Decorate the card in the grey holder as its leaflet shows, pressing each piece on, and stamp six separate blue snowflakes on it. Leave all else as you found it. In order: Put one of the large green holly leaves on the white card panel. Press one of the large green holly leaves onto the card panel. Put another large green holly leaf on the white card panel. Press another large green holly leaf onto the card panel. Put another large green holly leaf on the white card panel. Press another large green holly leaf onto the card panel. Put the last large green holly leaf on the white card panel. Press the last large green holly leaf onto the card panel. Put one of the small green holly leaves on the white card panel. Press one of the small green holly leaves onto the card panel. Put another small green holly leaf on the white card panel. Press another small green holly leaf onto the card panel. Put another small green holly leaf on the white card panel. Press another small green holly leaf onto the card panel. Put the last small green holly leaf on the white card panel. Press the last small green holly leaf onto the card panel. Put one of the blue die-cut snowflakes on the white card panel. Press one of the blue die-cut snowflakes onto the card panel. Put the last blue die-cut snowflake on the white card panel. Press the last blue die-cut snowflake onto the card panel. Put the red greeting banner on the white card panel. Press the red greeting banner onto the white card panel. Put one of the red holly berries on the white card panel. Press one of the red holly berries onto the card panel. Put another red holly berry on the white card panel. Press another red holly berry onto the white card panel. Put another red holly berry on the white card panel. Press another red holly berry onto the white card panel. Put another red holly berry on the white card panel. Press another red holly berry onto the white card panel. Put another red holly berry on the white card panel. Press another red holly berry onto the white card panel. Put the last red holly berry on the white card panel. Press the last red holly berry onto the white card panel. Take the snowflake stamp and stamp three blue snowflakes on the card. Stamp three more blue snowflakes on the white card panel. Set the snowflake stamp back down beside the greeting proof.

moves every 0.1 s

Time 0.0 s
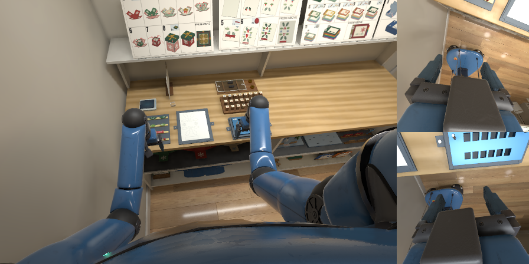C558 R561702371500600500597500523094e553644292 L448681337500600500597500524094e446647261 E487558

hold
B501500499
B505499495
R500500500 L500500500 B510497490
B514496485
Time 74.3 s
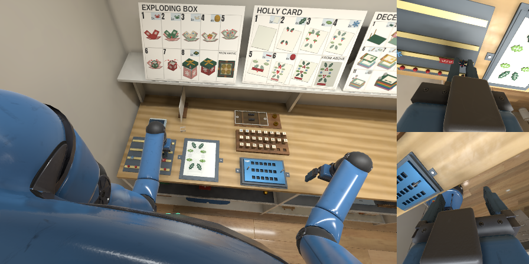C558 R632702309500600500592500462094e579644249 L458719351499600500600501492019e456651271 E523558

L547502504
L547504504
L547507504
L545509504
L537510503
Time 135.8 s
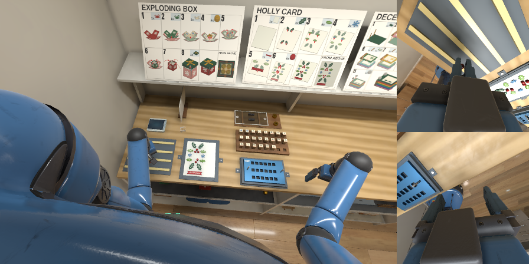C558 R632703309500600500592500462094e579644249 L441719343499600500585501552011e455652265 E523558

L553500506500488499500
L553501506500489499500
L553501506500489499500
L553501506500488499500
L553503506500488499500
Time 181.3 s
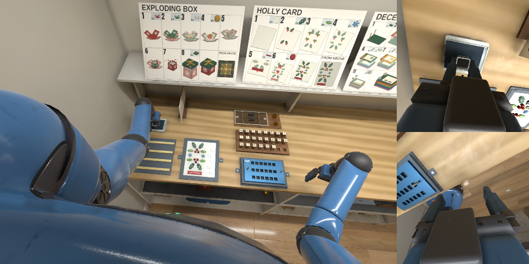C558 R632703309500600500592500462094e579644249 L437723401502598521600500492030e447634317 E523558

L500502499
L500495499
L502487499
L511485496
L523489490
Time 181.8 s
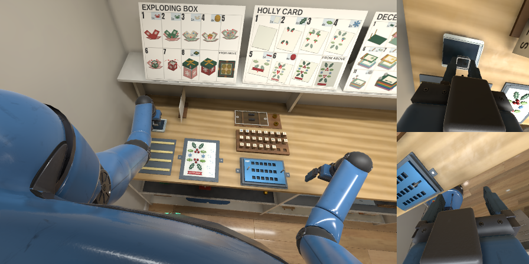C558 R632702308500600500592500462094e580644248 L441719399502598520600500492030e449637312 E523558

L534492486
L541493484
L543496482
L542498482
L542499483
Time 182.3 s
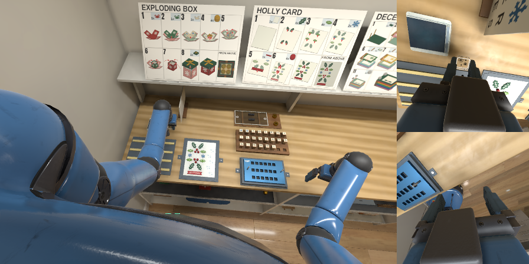C558 R632703309500600500592500462094e579644249 L463716390501598521600500492030e457644300 E523558

L543500483
L543502482
L543502482
L543502482
L543503482
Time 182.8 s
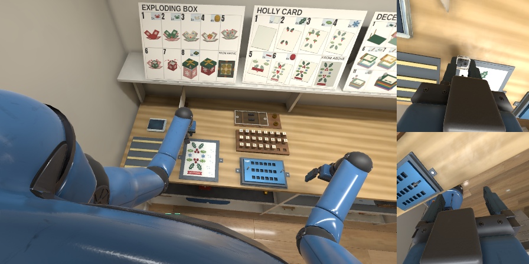C558 R632703309500600500592500462094e579644249 L487717380501598521600500492030e464646293 E523558

L542505482
L542506482
L543508482
L541509483
L533509486
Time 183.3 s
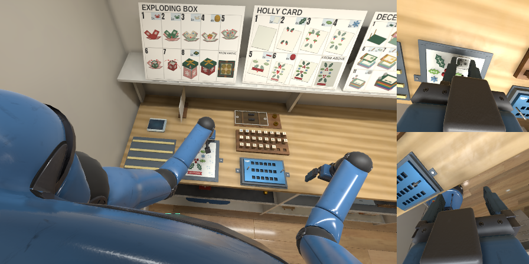C558 R632703309500600500592500462094e579644249 L511722371501598521600500492030e471646291 E523558

L524509490
L512508495
L503507499
L500507500
L500506500
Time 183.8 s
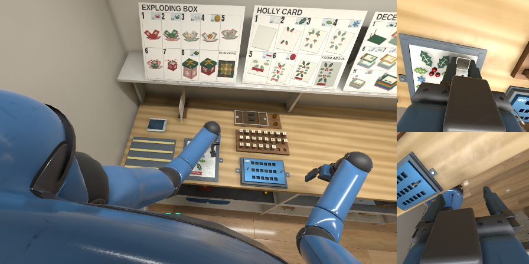C558 R632702309500600500592500462094e580644249 L516726369502598521600500492030e474645292 E523558

L499504500
hold
hold
hold
L499496500
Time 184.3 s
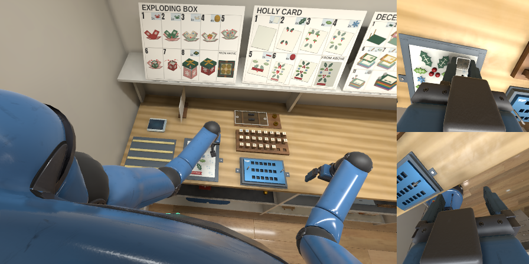C558 R632703309500600500592500462094e579644249 L515726369502598521600500492030e474645292 E523558

L498487501
L489482508500498500500
L478483514500495500500
L468487521500494500500
L462492527500494500500
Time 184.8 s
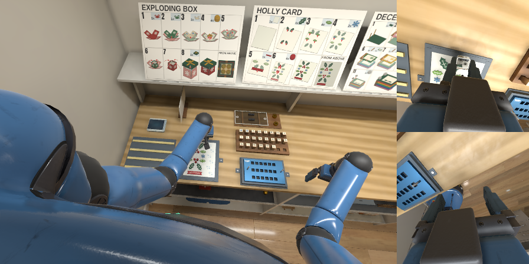C558 R632702309500600500592500462094e579644249 L504718377501598521600499499030e470646293 E523558

L459498529500494500500
L458503529500494501500
L459507529500494501500
L461511527501494500500
L468514522501495500500
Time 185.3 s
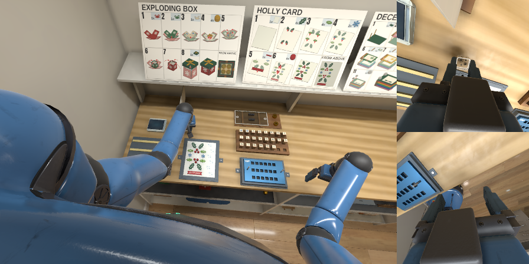C558 R632703309500600500592500462094e579644249 L482722392498598520599499511030e466641304 E523558

L477515515500496501500
L488512508
L497509502
L501506500501500500500
L501504499
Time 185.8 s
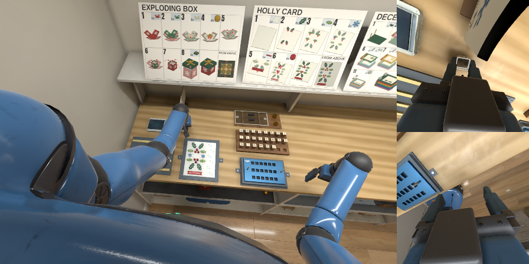C558 R632703309500600500592500462094e579644249 L477728395497598521599500513030e465637311 E523558

hold
hold
hold
L500500500500500500516
hold
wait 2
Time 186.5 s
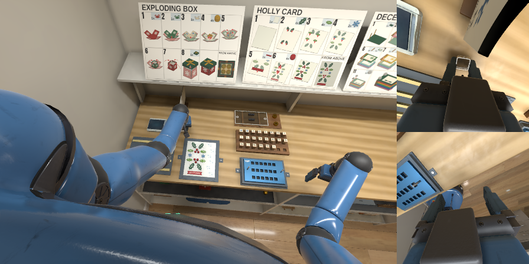C558 R632703309500600500592500462094e579644249 L477728395497598521599500513039e465637311 E523558

hold
hold
L500493500
L500482500
L496478496500500500540
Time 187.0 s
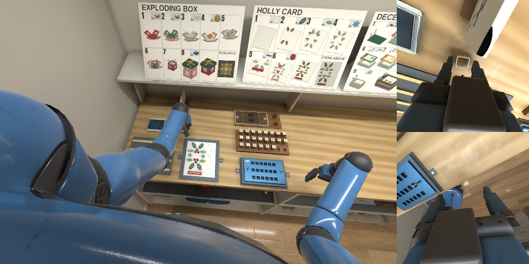C558 R632703309500600500592500462094e579644249 L477724395497598521599500513046e465639309 E523558

L490482490500500500540
L484483484499500500540
L479480480499500500540
L477478478500500500528
L476478476
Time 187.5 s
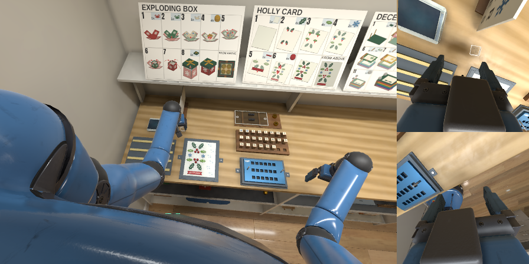C558 R632703309500600500592500462094e579644249 L468713386497598521599500513086e460646295 E523558

L479480479
L483485484
L489491490
L496496496
hold
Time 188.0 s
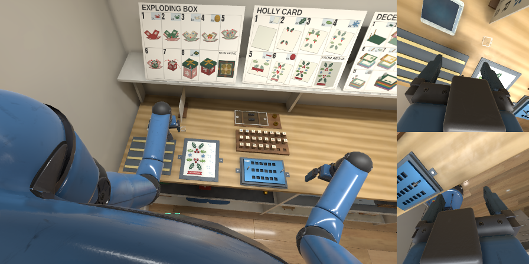C558 R632702309500600500592500462094e579644249 L461705379497598521599500513094e457649287 E523558

hold
hold
hold
hold
hold
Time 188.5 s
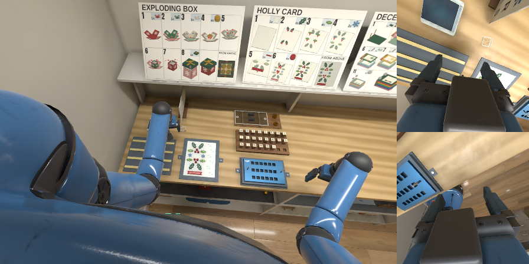C558 R632702309500600500592500462094e579644249 L461705379497598521599500513094e457649287 E523558

hold
hold
hold
hold
hold
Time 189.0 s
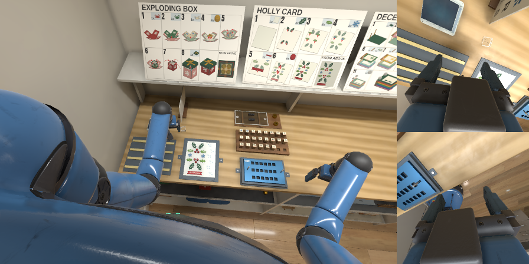C558 R632703309500600500592500462094e579644249 L461706379497598521599500513094e457649287 E523558

done
